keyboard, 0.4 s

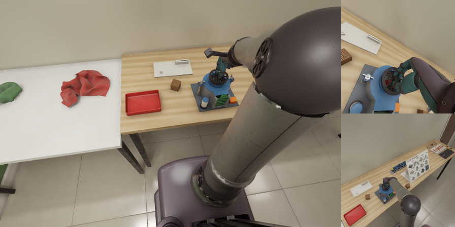R 223 507 521, 0 100 1, 11 -1 99, 13, tips 14 32 124, 23 59 125, 6 59 125, -10 43 56, -22 42 51. Base. Camera 646, 0 86 52, 100 0 0

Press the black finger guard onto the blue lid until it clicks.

> a1 f5 x13
